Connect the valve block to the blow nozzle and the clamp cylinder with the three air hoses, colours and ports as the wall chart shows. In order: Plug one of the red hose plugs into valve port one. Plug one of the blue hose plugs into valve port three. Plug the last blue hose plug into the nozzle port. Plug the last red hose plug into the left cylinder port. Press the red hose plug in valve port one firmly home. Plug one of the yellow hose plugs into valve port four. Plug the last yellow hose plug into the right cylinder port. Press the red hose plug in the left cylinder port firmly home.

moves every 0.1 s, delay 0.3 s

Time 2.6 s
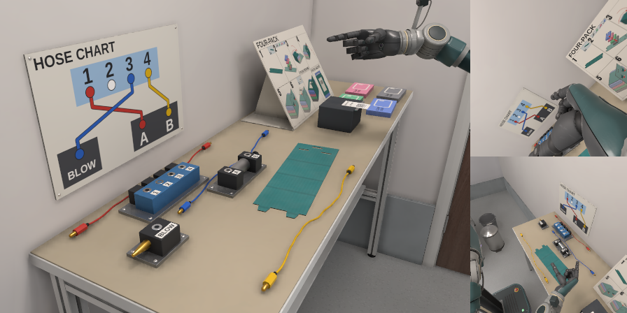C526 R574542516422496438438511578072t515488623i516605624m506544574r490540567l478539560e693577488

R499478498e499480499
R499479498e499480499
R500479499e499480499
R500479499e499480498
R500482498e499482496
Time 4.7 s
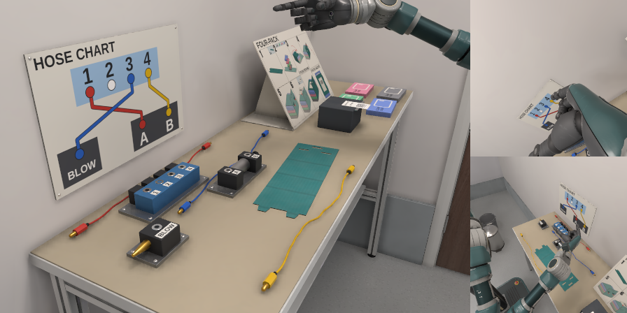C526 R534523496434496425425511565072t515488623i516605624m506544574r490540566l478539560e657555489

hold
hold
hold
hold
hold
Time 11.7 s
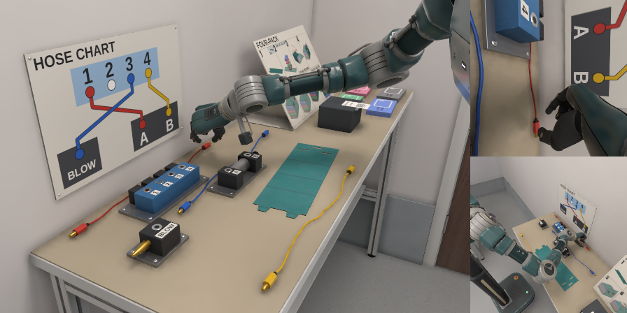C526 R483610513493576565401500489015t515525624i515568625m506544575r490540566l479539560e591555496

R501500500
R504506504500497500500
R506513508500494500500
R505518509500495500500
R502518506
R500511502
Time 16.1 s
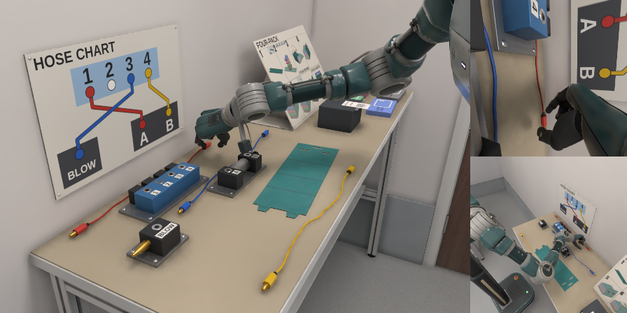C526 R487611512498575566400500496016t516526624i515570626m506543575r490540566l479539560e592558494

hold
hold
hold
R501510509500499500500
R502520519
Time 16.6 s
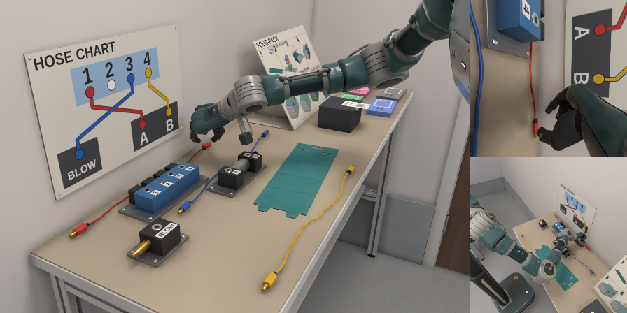C526 R483609513492575566401500488016t515526624i515569626m506543574r490540566l479539560e591555495

R502523518500499500500
R501519510
R500511502
hold
hold
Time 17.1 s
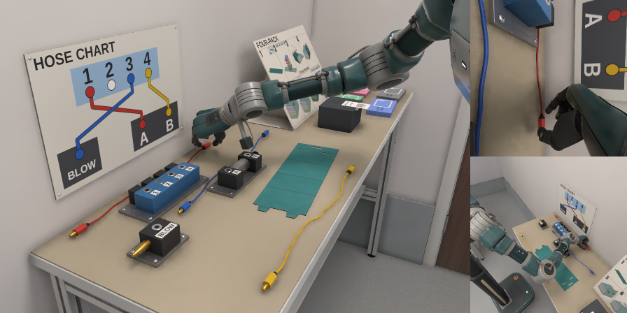C526 R483616519492575565401500487016t515526624i515569626m506543574r490540566l479539560e591556495

R506500495500505500500
R511499491500511500500i500499500
R513499488500514500500
R512499488500514500500
R510499490500514500500
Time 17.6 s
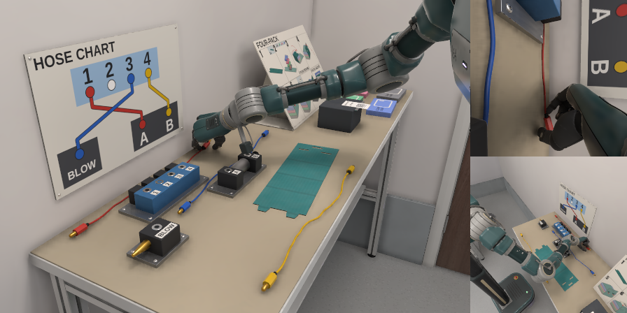C526 R484618520492575566401500489016t515526624i515570626m506543574r490540566l479539560e591558493

R508500491500513499500i500497499
R504502495500508499500
R499503499
R499503501500501500500
hold
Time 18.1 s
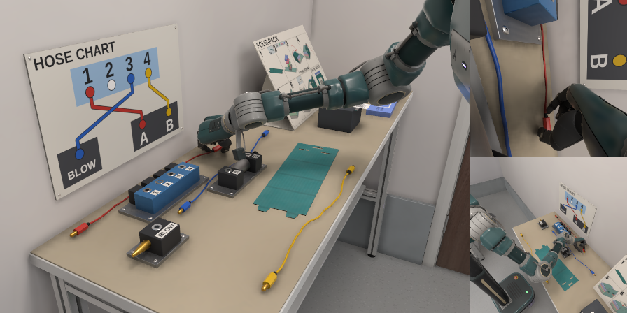C526 R490618515508576565401500513016t515526624i515569626m506543574r490540566l479539560e591563489

Rt502504500i501498500m500500499
Rt502509498i501494499m500500497r500500498l500500498
R500503500500501500500t502514497i502489498r500500497l501500497
R500502501500506500500t502511497i501491498m500500497
R499501501500511499500t501500500i501499500m500500497r500500497l501501497
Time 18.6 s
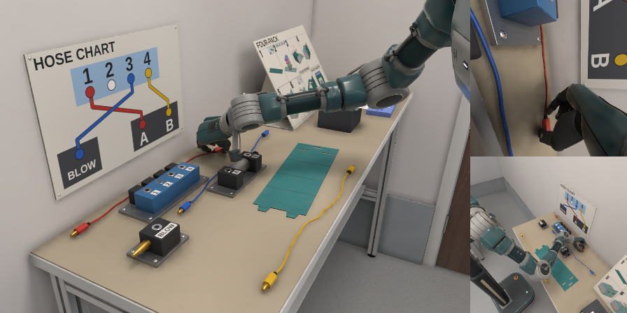C526 R489618515510575565401500516016t514524624i515566625m506543574r490540566l479539560e589564487

R499499502500514499500t500494502i500503501m500500497r500500497
R499499502500514499500m500500499r500501499l500501499
Rm500500501r500501501l500500501
R500501500501503500500i499501501m500500503r500500502l500499502
Rt501500500r500500502l500499502
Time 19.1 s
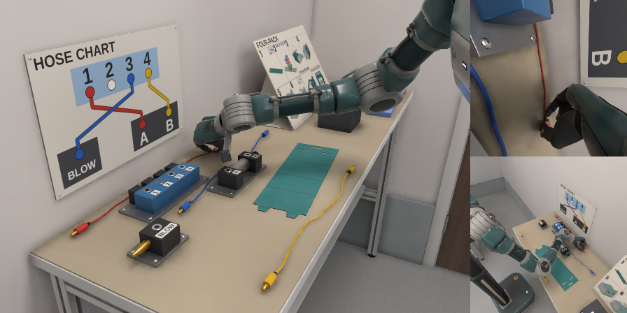C526 R488618515519576563404500529006t515532623i516562624m507543569r490540562l479540555e585566484

hold
Rt501498500i500504500r500500501l500500501
Rt501506499i501496499
Rt502513497i502489497m500500499r500500499l500501499
Rt502519495i503483495m500500497r500500497l501501498
Rt502516495i503484494
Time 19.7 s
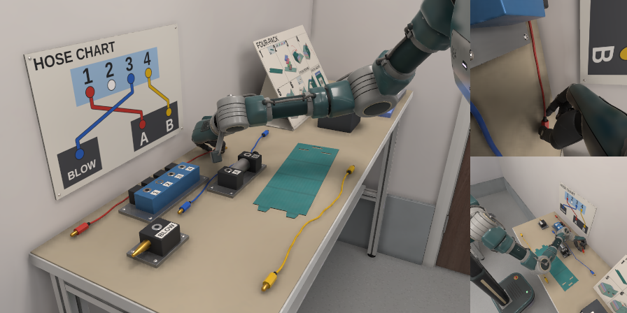C526 R488618516523575562407500536010t515528624i515563625m507543572r490541564l478539557e582567482

Rt501513495i502485494m500500497r500500497l501501498
Rt501512496i502486495m500500497r500500497l500500498
Ri502486495m500500497l500500498
Rt501512495m500500497r500501497l500500498
Rt501514495i503484494m500500497l500501498
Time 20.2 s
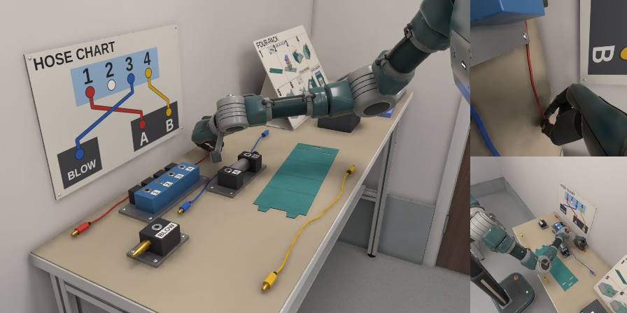C526 R488618516524575562407499536000t516540622i517556623m507544569r490540561l479540556e582567482

Rl500501498
Rm500501498r499501498l500501498
Rt501515494i503483493
R501499499r500501499
R501495499r500501499
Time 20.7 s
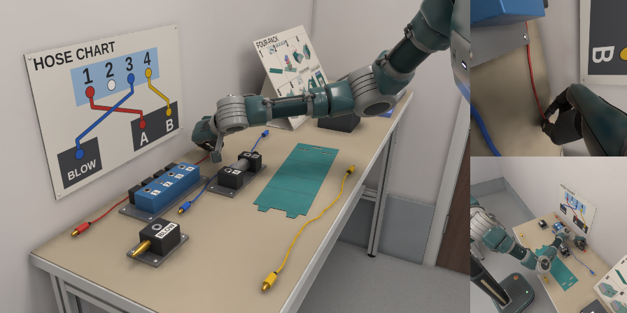C526 R488618516523575562407499536000t516540622i517556624m507544564r490541557l478541552e582567482

R501489499e501494507
R501479499t501512496i501486494
R501479499t500506498i499492497m500501499r500501500
R500488499t500504499i499494498
R500496499
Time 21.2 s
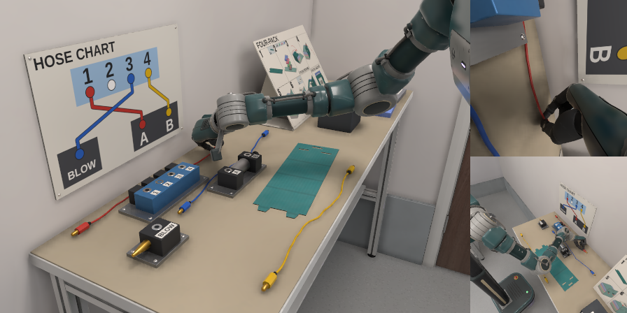C526 R488616516524575562407500536000t516540622i518555624m507545563r490543556l478542551e582566483

hold
hold
R501510499
R501519499
R501519498
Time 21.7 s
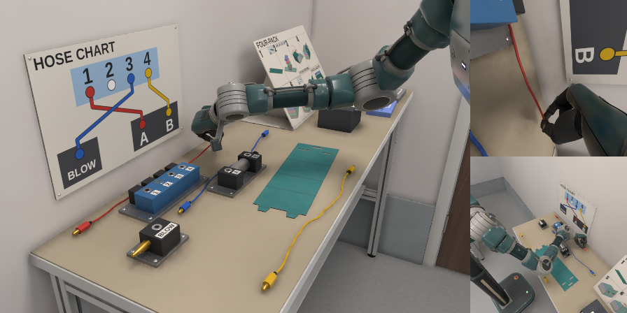C526 R489611516524575562407500536000t515539623i516556624m507546562r490543556l478542551e582565485

R500511499500500500500
R501505499t500501499i500498499m500499503r500499502l500499501
Rt500493501i499507501m500497505r500499504l501499503
Rt500487501i499512501m499499507r500496507l501498507
Rt500487502i499513501m499499509r500498508l500499505
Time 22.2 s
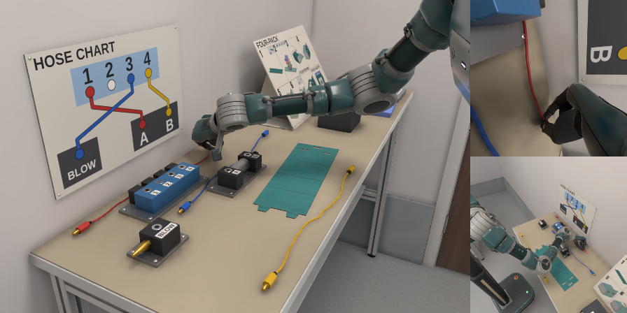C526 R488618516524575562407500536000t515539623i516555624m507546562r490543556l478542551e582566483

Ri499512501
Ri499510501m500500505l500500502
Rt500499500
Rr500500501
R500501499l500500501
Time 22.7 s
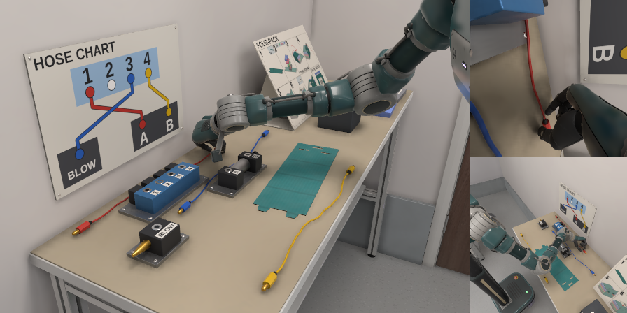C526 R489618516524575561407500536014t515526625i515566625m506543573r490540565l478540557e582566483

R500502499
Rt501501500i500501500
Rl501499501
Rt502505499i501496499m500500499
Rt502511498i502491498m500500497r500500497l501500498
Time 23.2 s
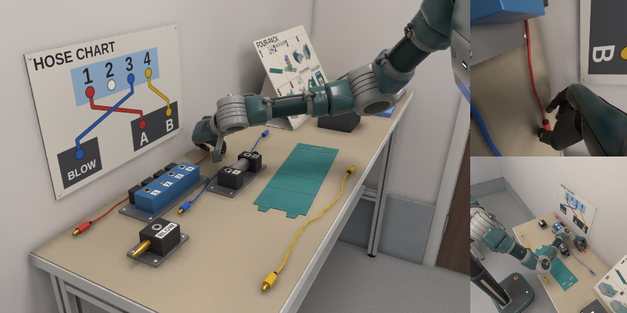C526 R488618516524575562407500536018t514525625i515571625m506544575r490540566l478540559e582567483

Rt502516496i502485497
R504500503500502500500t503517495i503483496m500500497r500500497
R506499506500504500500t502509497i502488497m500500497r500500497l501500497
R506499505t499487503i499509502m500500502r500500502l500500502
R503501502t499483504i498513503r500500502l500500502
Rt499484503i498515503m500499503
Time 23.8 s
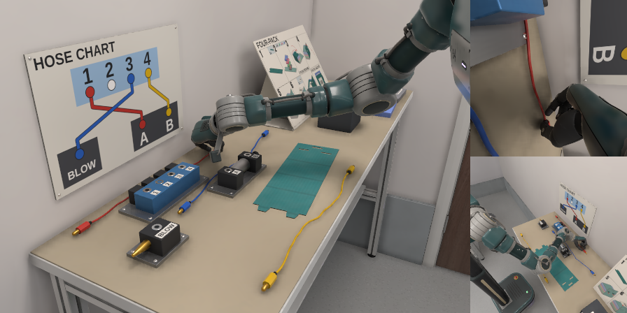C526 R488618516524575561407500537000t516538621i516560623m506544571r490540564l479539557e581567483

Rt500494501i498512502m500500502r500500502l500500502
Rt500499500i498510502l500500501
R500500499t500501500
Rt501502500
Ri500502500
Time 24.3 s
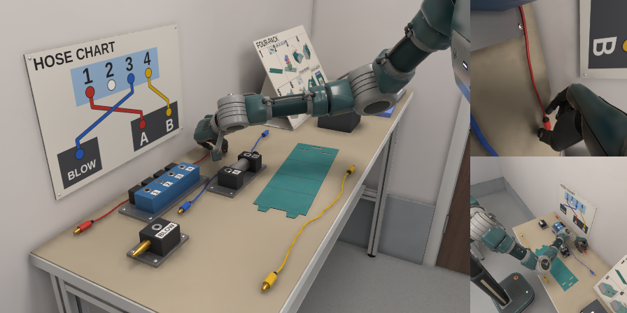C526 R490618518526575561408499539017t515524624i515569625m506543574r490540565l479539559e582566483

Ri501500500
Ri501499500
R501499500t502503500i501497500
R503499503i501496500
R504499505i501496499
R504501504i500496499
R502502501i500497499
Rt501500500
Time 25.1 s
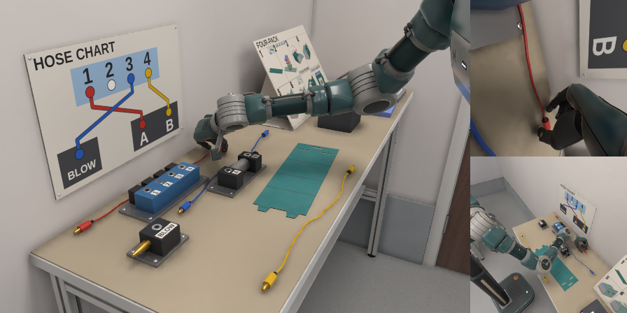C526 R490618519526575561408500539017t515526624i515572626m507543574r490540566l479539560e582566483

Rt501499500
hold
Rt501499500
Rt501498500
R501501498
R501500497t501503500i500497500
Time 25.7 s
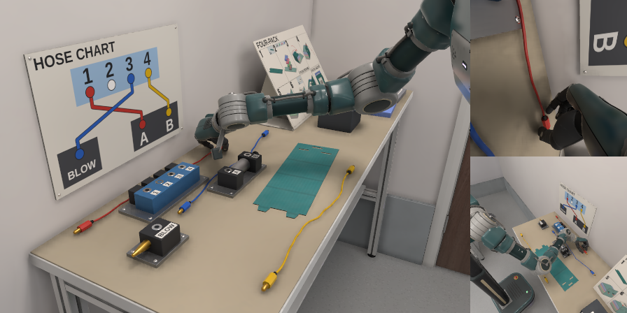C526 R490618520526575561408500539014t515526624i515568625m507543574r490540566l479539560e582566484

Ri500496500
Rt500503500
Rt500504500i500495500
Ri500495500
Rt501503500i501494500
Rt500503500i501493499
Rt500503500i501492499
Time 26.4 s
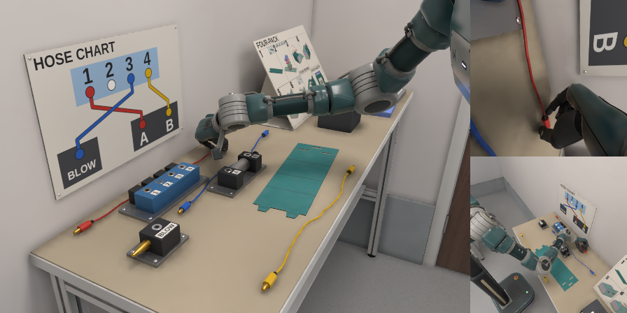C526 R490618520526575561408500539010t514530624i515566626m507543574r490540566l479539560e583566484

Rt500503500i501492499
Rt500503500
Rt500503500i501493499
Rt500501500i501495499
Rt501508497i502487496m500500498r500500498l500500499
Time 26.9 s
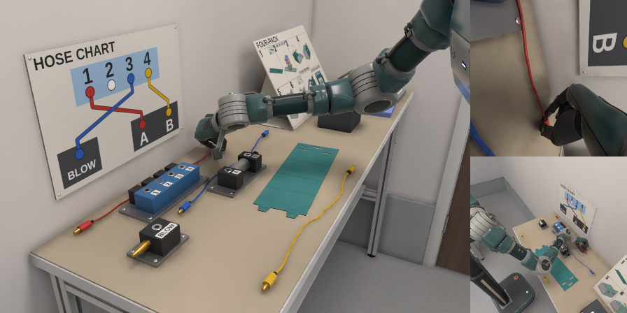C526 R490618519525575561408499539004t515534624i515561626m507543574r490540566l479539560e583566483

Rt502516494i504480492m500500497r500500497l500500497
Rt502520492i504476490m500500497l501500497
Rm500500497r500500497
Rm500500497r500500497l501501498
Rt505518494i496478490m500500497l500500498
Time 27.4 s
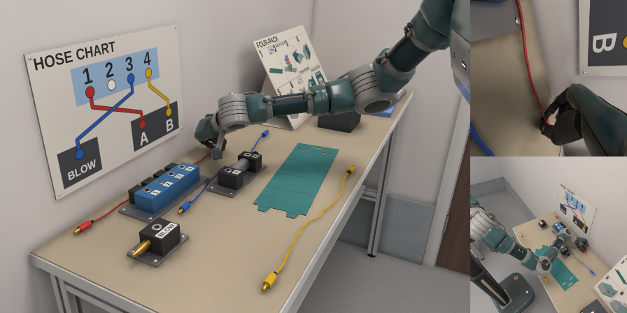C526 R490618520525575561408499539001t515536624i516559626m507544572r490540564l479539558e583566483

Rt509517494i495479490m500500497r500500497l500500498
Rt511518493m500500497r500500497l500500498
R503504498t513519493i500480491m500500497l500501498
Ri503482493m500500497r500501497l500501498
R502499500
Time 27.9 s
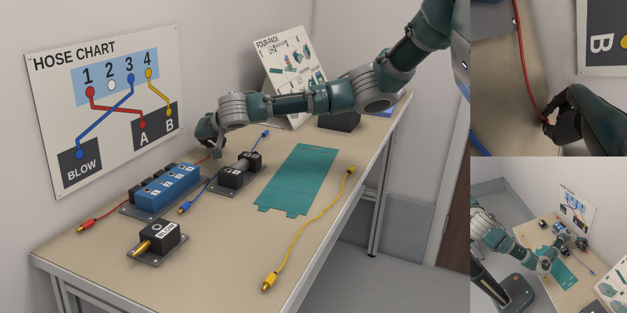C526 R490618519525575561408499539000t510535623i518557625m507544568r491540560l479540555e582566484

R502496499t506522492m500501498l500501498
R501491499m500501498r499501499
R501482499t503518494i503485494
R500477499t500511497i501490497r499501499l500501499
R500484499t499509497i501491497r500502499
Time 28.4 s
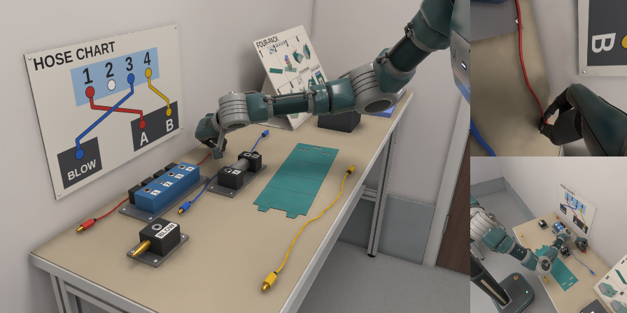C526 R491617519526575561408500539001t518535624i516558626m507544564r491541557l479541552e583566484

hold
hold
hold
hold
hold
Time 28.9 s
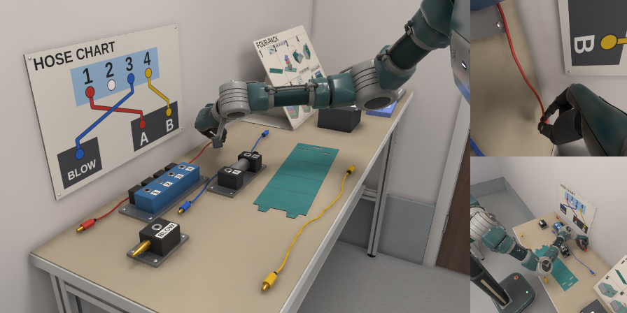C526 R491611520526575561408500539002t518534624i516558626m507545563r490543556l478542550e583564486

R500499498
hold
Rt499510497
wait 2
R500483497496501503500t500512496i502489496
R499466495492501505500t500514495i502486495
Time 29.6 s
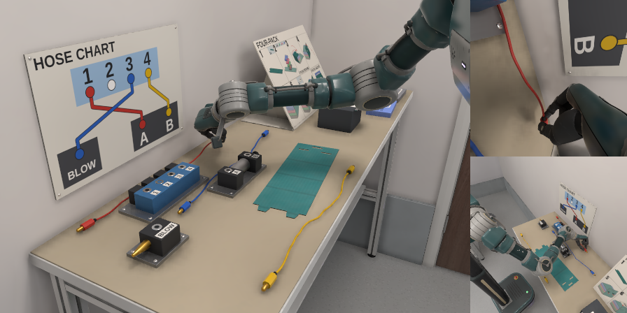C526 R490611519526575561408500539002t517534624i516558626m507545563r490543556l478542550e583565485

R498455492488501507500t501516494i503484494
R496455487485502508500
R494458483484502508500t501515495e497491508
R492464479484502508500t501518493i503481492e495493505
R491469477485502509500t501516494i503483493
